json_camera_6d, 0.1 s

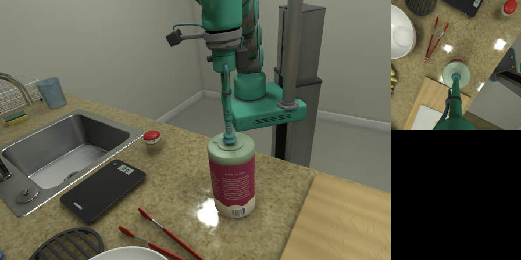R 77 22 566, 12 86 50, -1 -50 87, 40. Camera 533, -13 -84 -53
{"arm": {"position": [0.077, 0.022, 0.566], "rotation": [-0.992, 0.111, 0.056, -0.007, -0.500, 0.866], "gripper": 0.040}}

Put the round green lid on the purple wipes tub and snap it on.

{"arm": {"position": [0.075, -0.001, 0.558], "rotation": [-0.995, 0.093, 0.046, 0.000, -0.443, 0.897], "gripper": 0.040}}
